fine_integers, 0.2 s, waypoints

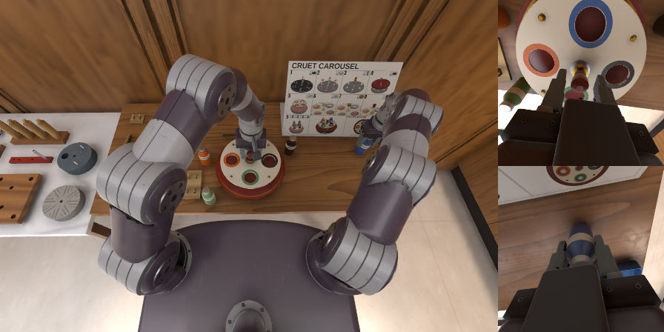R 521 -468 64, 1 0 -100, 0 -100 0, 41. L 427 -8 136, -1 0 -100, -1 -100 0, 45. Base. Head 0 62. Camera 8 -3 840, 47 0 -88, 0 -100 0
52089,-46820,6352,31402,7,169,4132,42721,-831,13569,-31398,122,132,4479,0,0,0,-11,10827

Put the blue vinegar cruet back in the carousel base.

52018,-44200,13394,31390,-66,43,3602,40927,1390,18413,-31443,176,185,6079,32,-62,2,-14,10827
